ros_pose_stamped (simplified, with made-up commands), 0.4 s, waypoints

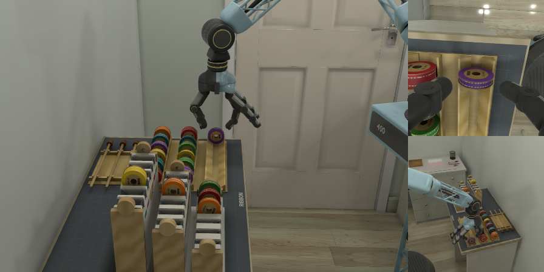R 498 -437 76, 0 -1 -100, -97 25 0, 56, tips 0 -41 175, 30 124 157, 0 39 178, -30 124 157. Base. Camera 854 929 727, -20 -87 -44, -97 22 0
pose: {position: {x: 0.4979, y: -0.4367, z: 0.0758}, orientation: {x: 0.612, y: -0.791, z: 0.004, w: 0.002}}
gripper: {position: 0.0564}
thumb: {thumb_x: 0.0000, thumb_y: -0.0409, thumb_z: 0.1754}
index: {index_x: 0.0303, index_y: 0.1240, index_z: 0.1574}
middle: {middle_x: 0.0000, middle_y: 0.0387, middle_z: 0.1778}
ring: {ring_x: -0.0303, ring_y: 0.1242, ring_z: 0.1570}
base: {forward: 0.0000, left: 0.0000, turn_left: 0.000}

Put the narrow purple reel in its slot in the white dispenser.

pose: {position: {x: 0.4988, y: -0.4341, z: 0.0493}, orientation: {x: 0.612, y: -0.791, z: 0.004, w: 0.002}}
gripper: {position: 0.0531}
thumb: {thumb_x: 0.0000, thumb_y: -0.0384, thumb_z: 0.1754}
index: {index_x: 0.0303, index_y: 0.1238, index_z: 0.1578}
middle: {middle_x: 0.0000, middle_y: 0.0357, middle_z: 0.1778}
ring: {ring_x: -0.0303, ring_y: 0.1239, ring_z: 0.1572}
